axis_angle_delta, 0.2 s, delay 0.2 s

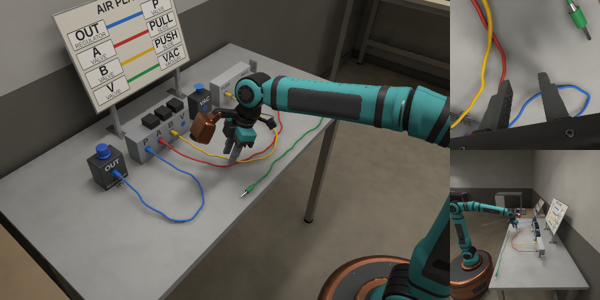R 658 127 944, 16 27 -95, -87 50 0, 33. Camera 174 725 1697, 47 -55 -69, -77 -64 -1

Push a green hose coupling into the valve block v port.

position: -7.0 -0.3 -0.9; rotation: 0.00 0.02 1.00 19.7
